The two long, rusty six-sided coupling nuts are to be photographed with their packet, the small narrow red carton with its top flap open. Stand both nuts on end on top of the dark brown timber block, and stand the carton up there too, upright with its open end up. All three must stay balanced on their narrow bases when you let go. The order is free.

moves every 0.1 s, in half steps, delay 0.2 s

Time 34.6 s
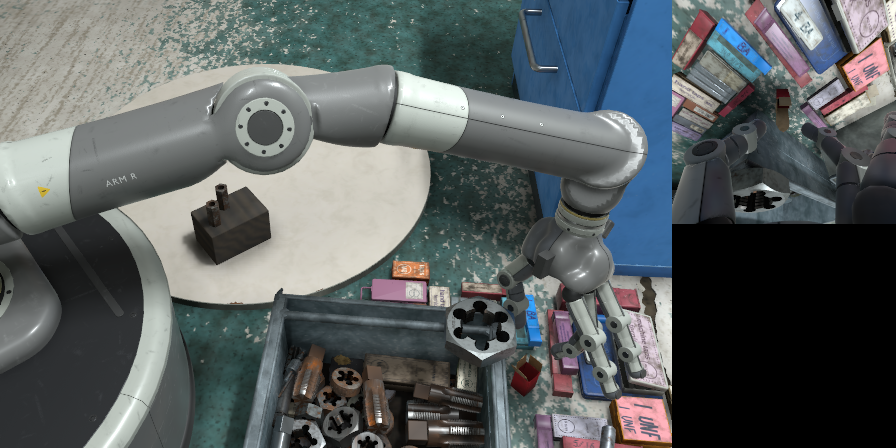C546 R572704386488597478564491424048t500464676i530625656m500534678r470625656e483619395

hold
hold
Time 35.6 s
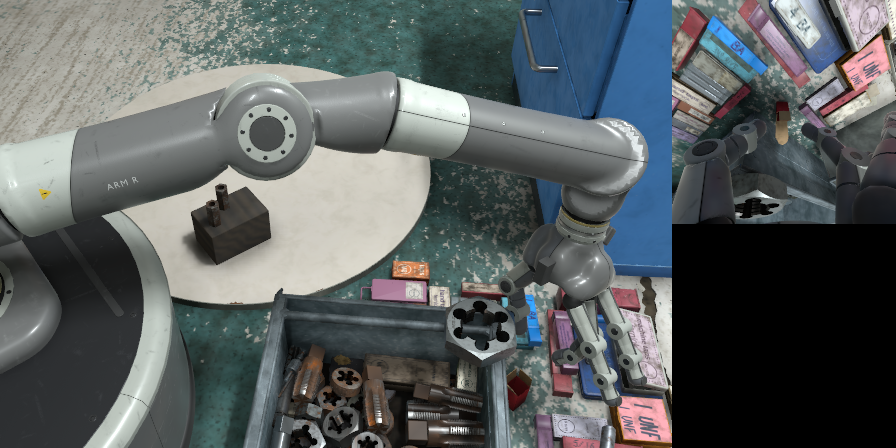C546 R572704386489597478564490423048t500464676i530625656m500534678r470625656e483619395

R506536508480484499500
R507538507479484497500
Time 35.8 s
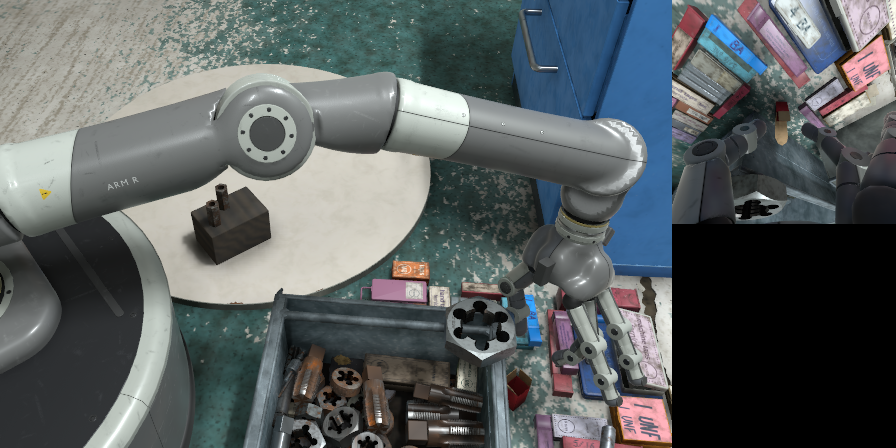C546 R572706387489596475566488426048t500464676i530625656m500534678r470625656e483622397

R505538504481488496500
R502540496483492497500t500502500m500498500
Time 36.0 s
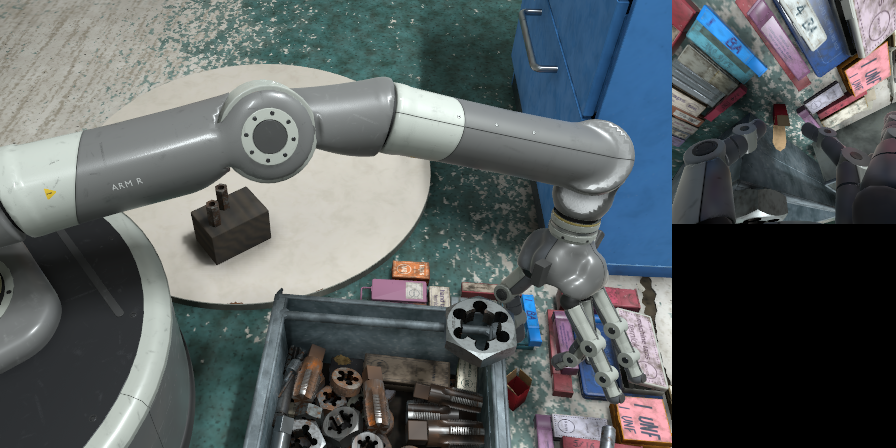C546 R573711387491594466571482431048t500464676i530625656m500534678r470625656e482626400

R494538492486496500500t500503500i500498502m500495499r500498502
R488534486489502502500t500502500i500500501m500497500r500500501
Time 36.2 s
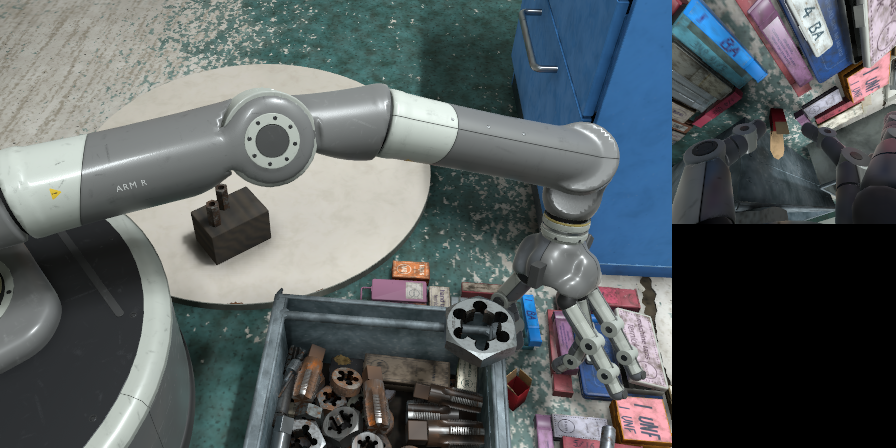C546 R573715387494591460573476436048t500464676i530625656m500534678r470625656e482630402

R484528484493508504500t500502500i500499501m500496499r500499501
R482524483494510506500t500504500i500496503m500494499r500496503
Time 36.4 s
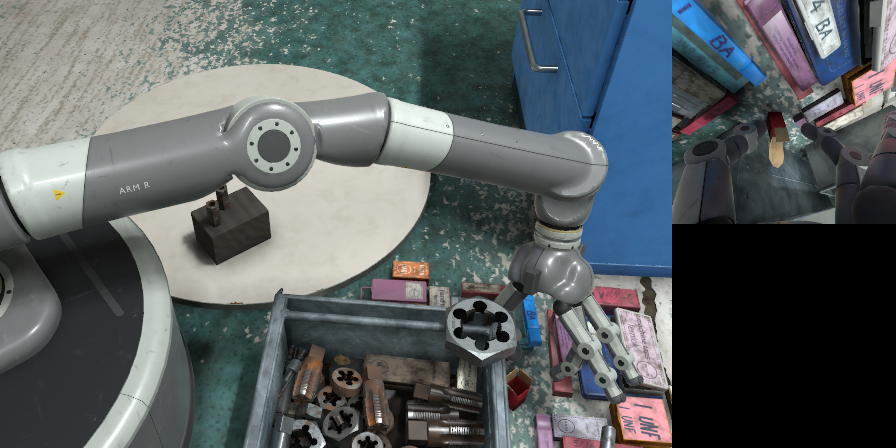C546 R572720385493589454573474437042t500465676i530625657m500531678r470625657e482634403

R482520483497510507500t500501500i500500499m500501500r500500499
R484516487499510506500i500504496m500502500r500504496
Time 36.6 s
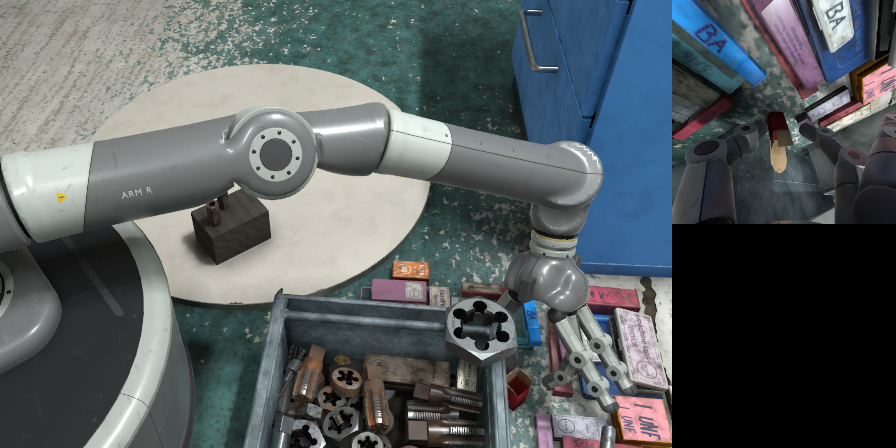C546 R570722384490588453572474436041t500466676i530624658m500530678r470624658e482637401

R490508492i500503497r500503497
hold
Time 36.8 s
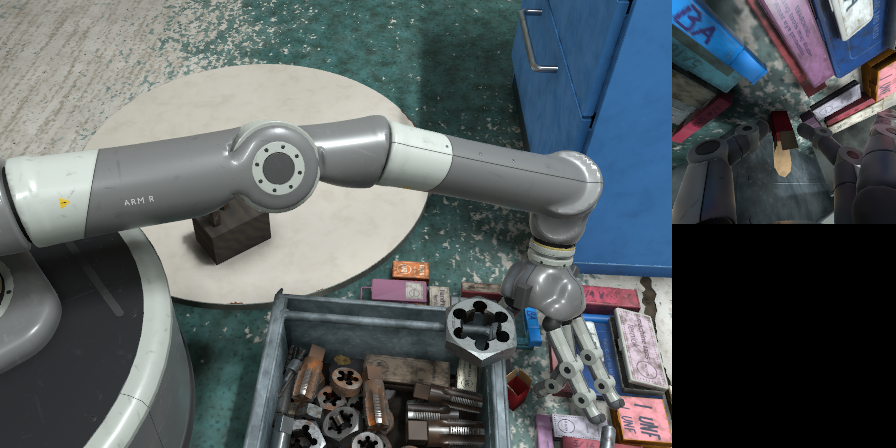C546 R568724382486587453570475433038t500467676i530619662m500529678r470619662e483640399

R500500500i500503497r500503497
Ri500506494r500506494
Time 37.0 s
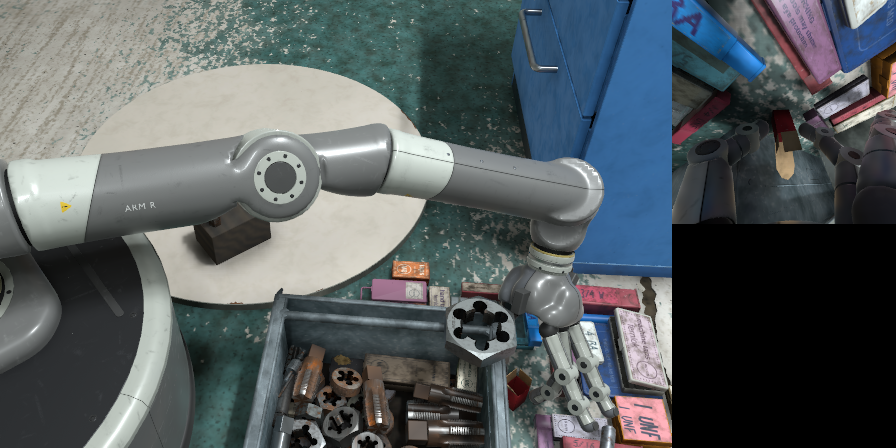C546 R567725382485587453569475432041t500467676i530619662m500531678r470619662e483640400

Rt500502500m500498500
R499498498i500506495m500497500r500506495
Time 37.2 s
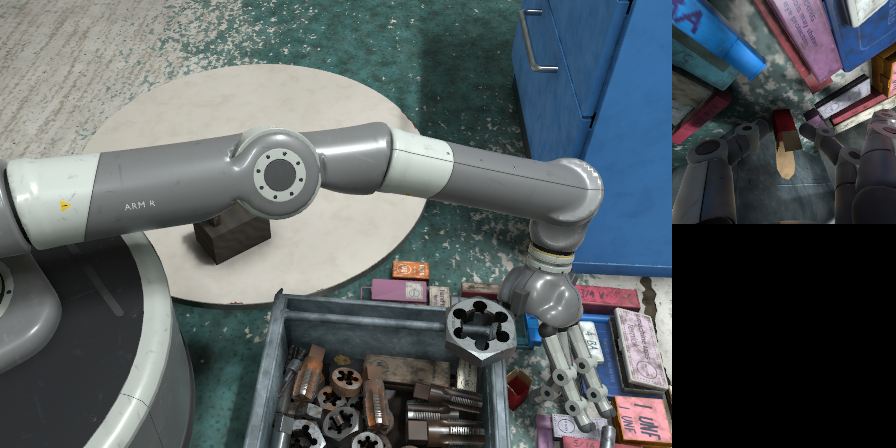C546 R567725382485587453569475432041t500467676i530617663m500531678r470617663e483640400

R499498496i500506494m500499500r500506494
Rt500509500m500491500
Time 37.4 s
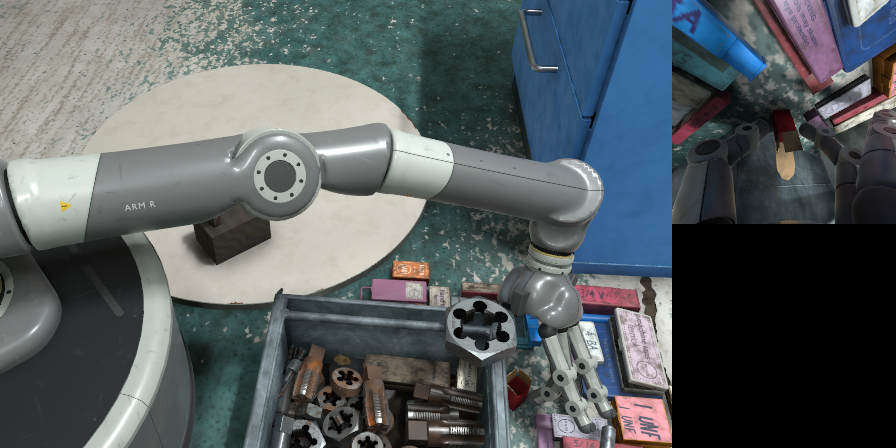C546 R567725381485587453569475432039t500468676i530619662m500530678r470619662e483639400

R499500498t500501500i500503497m500498500r500503497
Rt500503499i500500499m500495499r500500499
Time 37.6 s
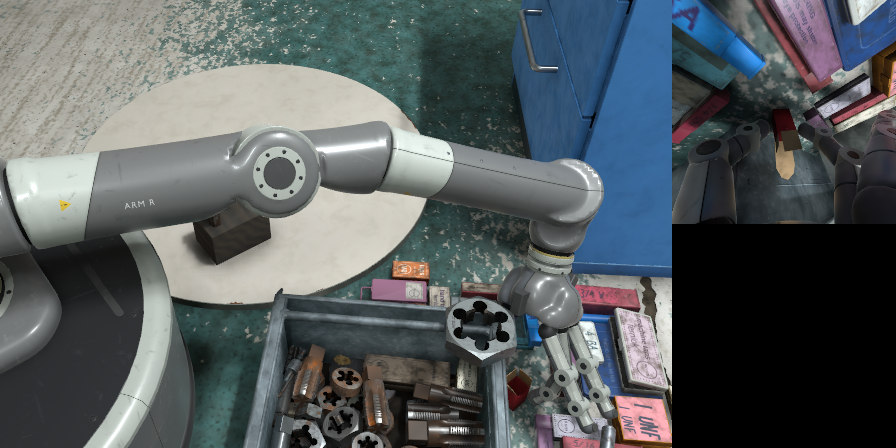C546 R567725381485587453569475432037t500469676i530621660m500529678r470621660e483639400

Rt500504500i500505496m500496500r500505496
Rt500504500
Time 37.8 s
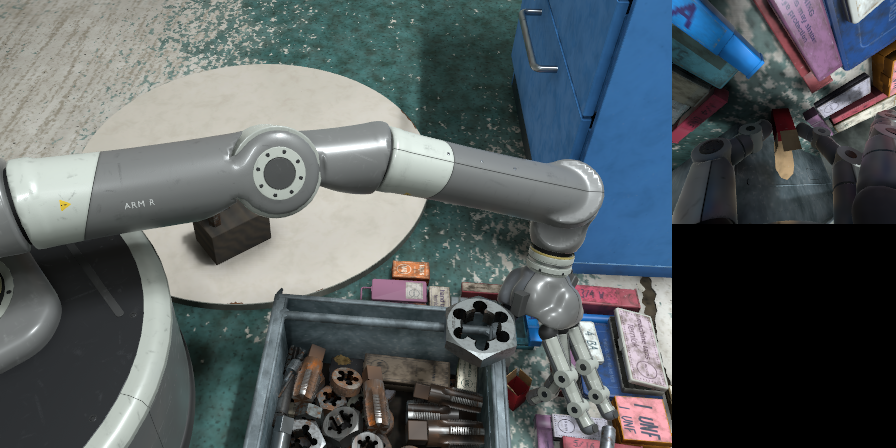C546 R567725381485587453569475432030t500472676i530620661m500525678r470620661e483639400

Rm500497501
Rt500499500m500501500
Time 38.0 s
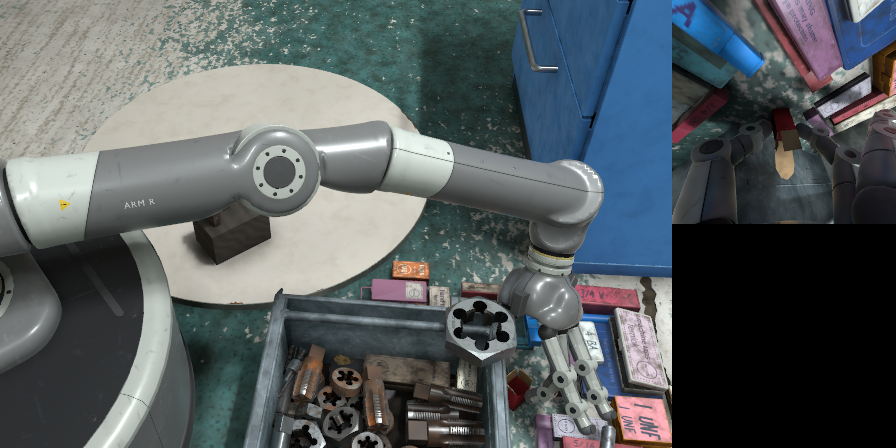C546 R567725381485587453569475432027t500473675i530619662m500523677r470619662e483639400

Rt500502499i500501499m500496498r500501499
Ri500497503m500494498r500497503
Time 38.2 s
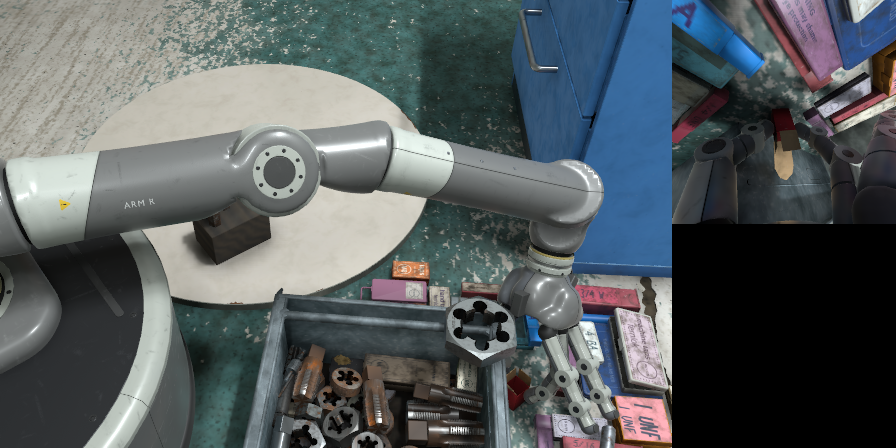C546 R567725381485587453569475432025t500474676i530623659m500523678r470623659e483639400

Rt500503499i500494505r500494505
Rt500503499i500494505m500496499r500494505
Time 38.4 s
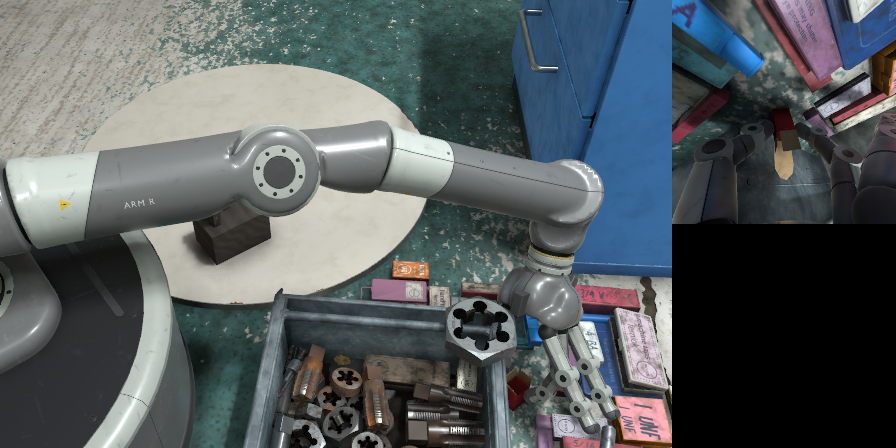C546 R567725381485587453569475432025t500474675i530622659m500522677r470622659e483639400

Ri500495504r500495504
Ri500496503r500496503
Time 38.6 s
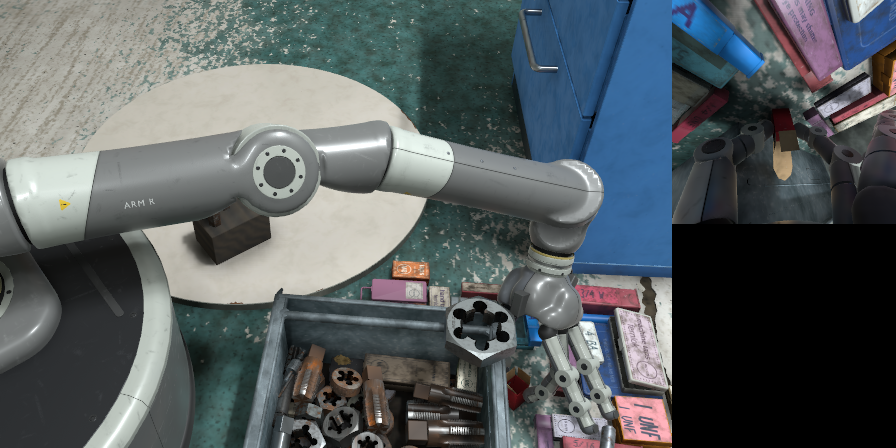C546 R567725381485587453569475432023t500474675i530618663m500521677r470618663e483639400

hold
Ri500498501r500498501
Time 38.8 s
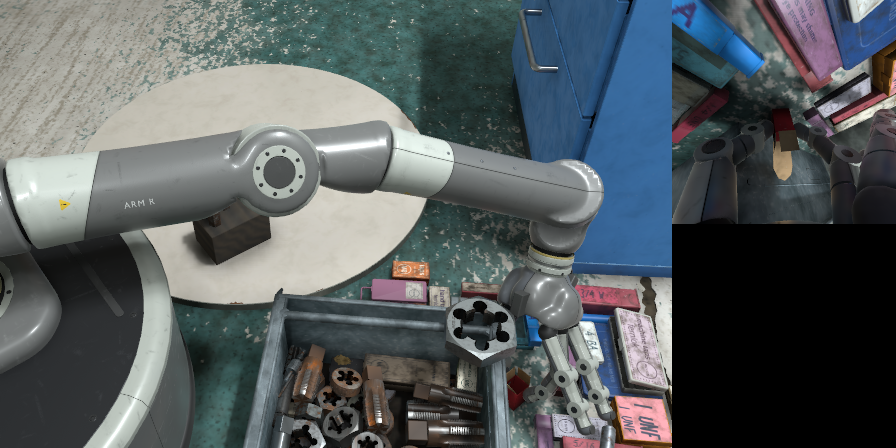C546 R567725381485587453569475432023t500474675i530615665m500521677r470615665e483639400

R504492502502496499500i500498501r500498501
R509484506505492497500i500497502r500497502
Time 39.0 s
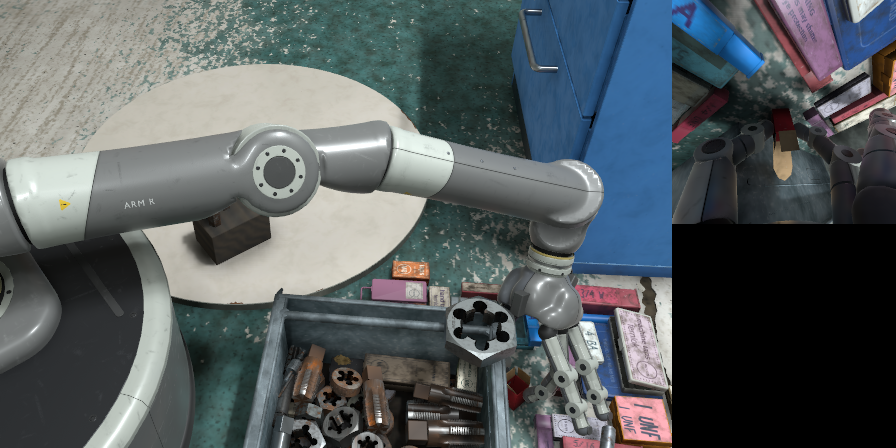C546 R567725381485587453569475432023t500474675i530614666m500521677r470614666e483639400

R515474512510488493500i500495503r500495503
R517470515513484491500
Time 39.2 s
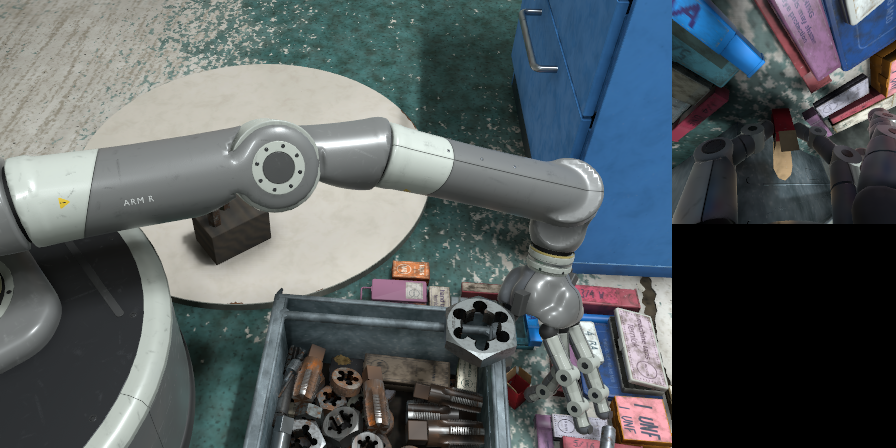C546 R568723382488589455571476434023t500474675i530612667m500521677r470612667e482635401

R519464521516482487500
R521464527517480486500i500496502r500496502
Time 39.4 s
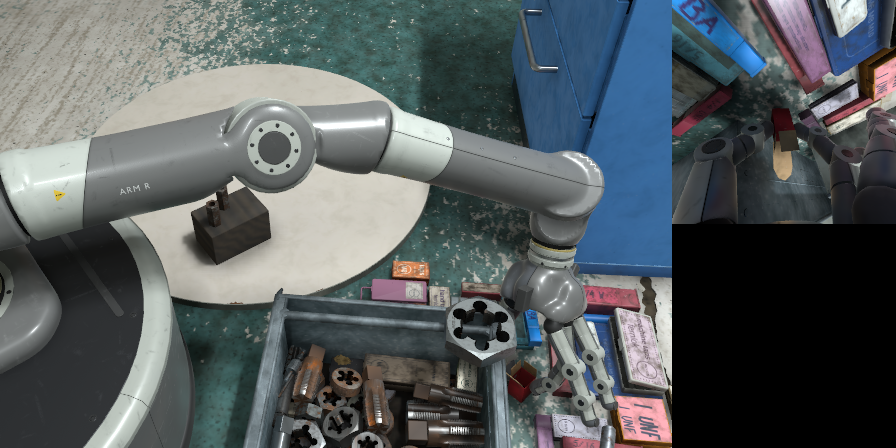C546 R570720383493591458574477437023t500474675i530609669m500521677r470609669e481627403

R521464534517480486500
R517466537516480484500
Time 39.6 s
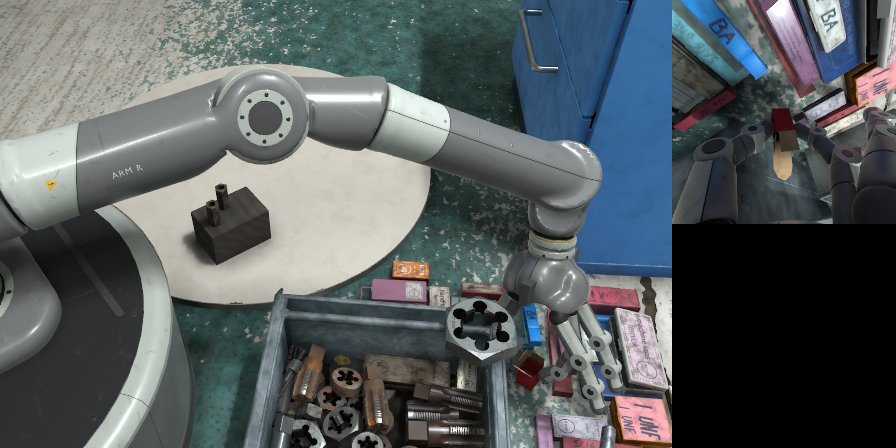C546 R573715387503594465578476442023t500474675i530606670m500521677r470606670e479618405

R509468549518482483500
R501470562518484483500
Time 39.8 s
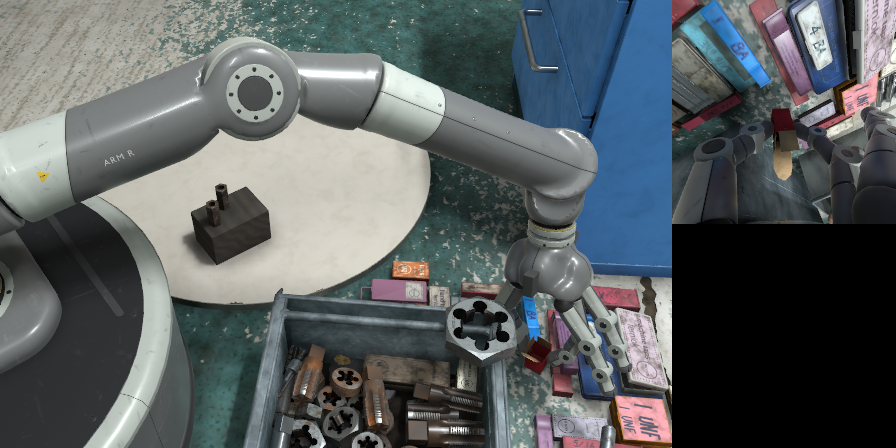C546 R575712390509595470580475446023t500474675i530605671m500521677r470605671e477610406

R484478576517490486500
R465484584514496488500
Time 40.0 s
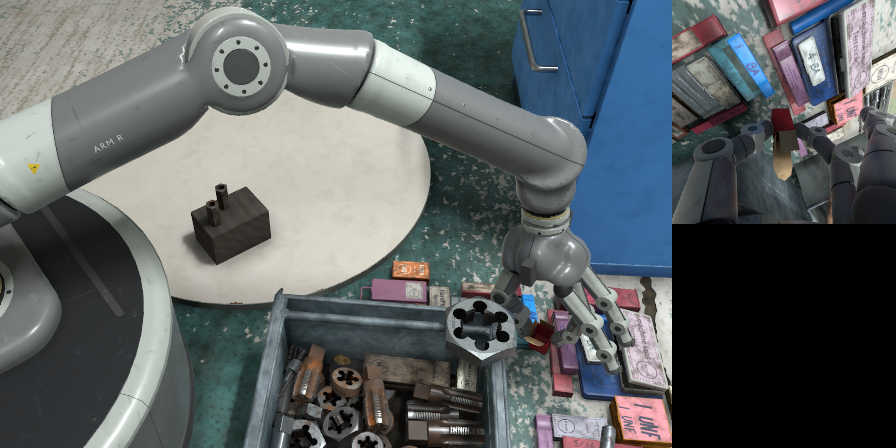C546 R575709398517596477582474450023t500474675i530605671m500521677r470605671e474603407

R446490584507504493500
R431494577502510499500
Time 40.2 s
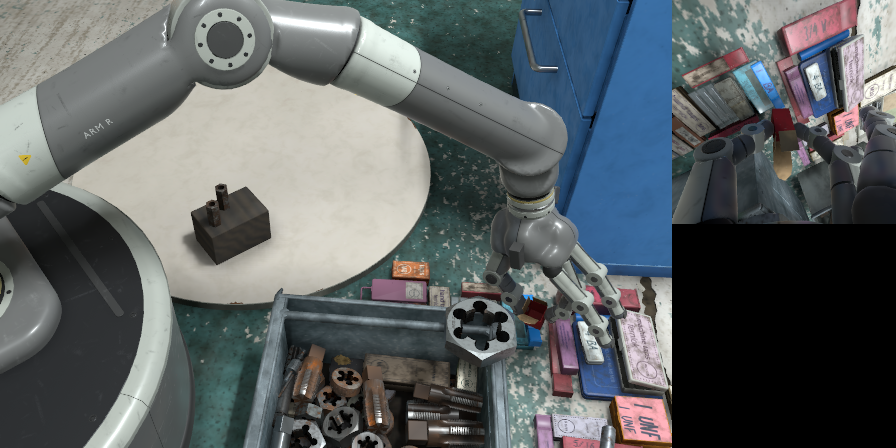C546 R570707410522596483581472449023t500474675i530605671m500521677r470605671e469596410

R423496568501514504500
R419494562497516507500
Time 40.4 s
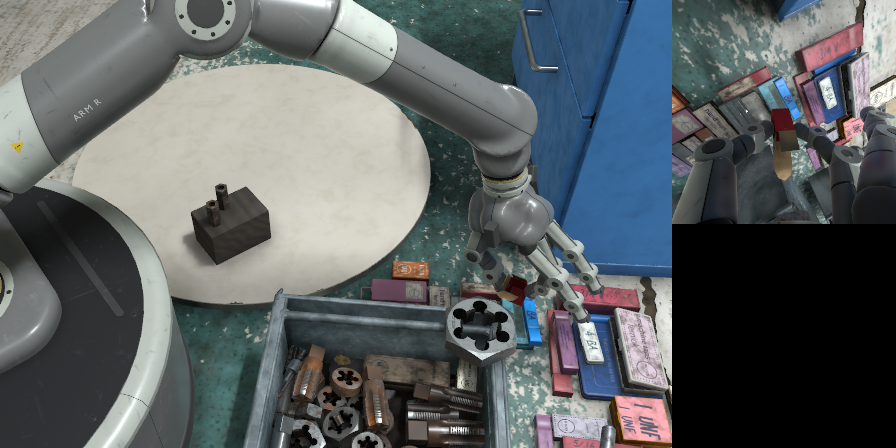C546 R565707416522596483580472446023t500474675i530605671m500521677r470605671e464592416

R415494557494518509500
R412494552492520510500
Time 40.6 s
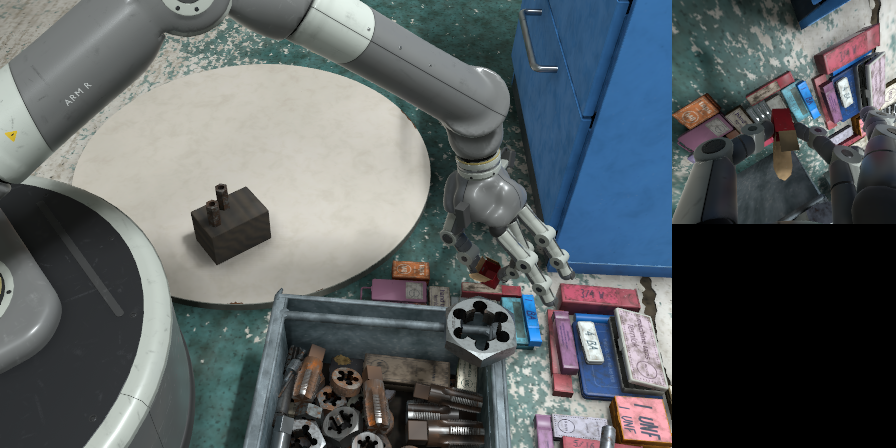C546 R556706423519596481577473442023t500474675i530605671m500521677r470605671e458589421

R411490547493520512500
R409490544492520513500
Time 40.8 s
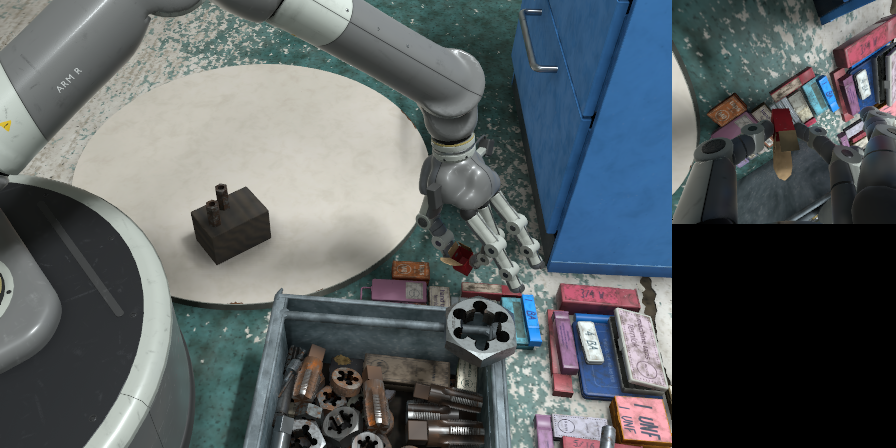C546 R543705431513596477572475435023t500474675i530605671m500521677r470605671e453588427

R407488541492520513500
R407486541493520514500
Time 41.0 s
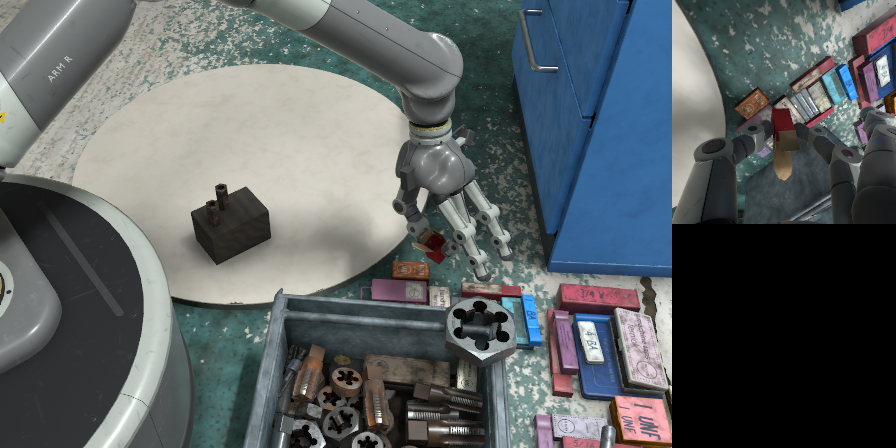C546 R535704434509596474569476432023t500474675i530605671m500521677r470605671e448586431

R406484536491520516500
R405486535491520516500
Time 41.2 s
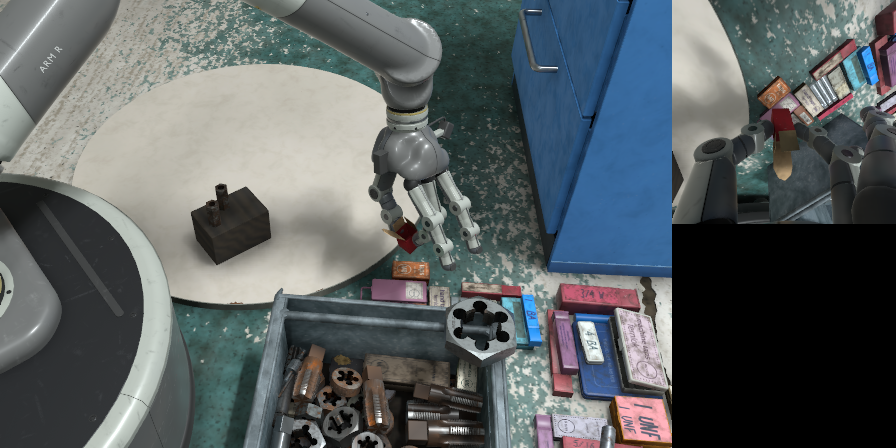C546 R525703439502596472565477427023t500474675i530605671m500521677r470605671e443584434

R405486535493520514500
R404484533493520514500
